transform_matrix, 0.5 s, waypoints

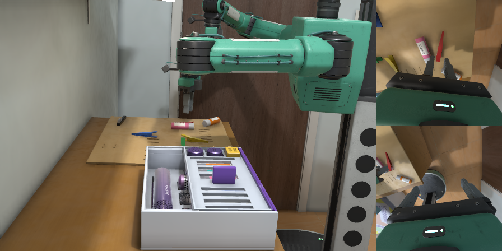R 458 -254 242, 1 0 -100, 0 -100 0, 110. L 510 10 75, 1 0 -100, -23 -97 -1, 25. Base. Camera 338 1508 448, 11 -95 -28, -99 -12 5
right matrix: 1.000 0.001 0.005 0.458 0.001 -1.000 0.000 -0.254 0.005 0.000 -1.000 0.242; gripper: 0.110
left matrix: 0.973 -0.231 0.006 0.510 -0.231 -0.973 0.005 0.010 0.004 -0.006 -1.000 0.075; gripper: 0.025
base: 0.000 0.000 0.000

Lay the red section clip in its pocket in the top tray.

right matrix: 1.000 0.001 0.004 0.458 0.001 -1.000 0.000 -0.254 0.004 0.000 -1.000 0.242
left matrix: 0.973 -0.231 0.007 0.512 -0.231 -0.973 0.005 0.011 0.005 -0.006 -1.000 0.030
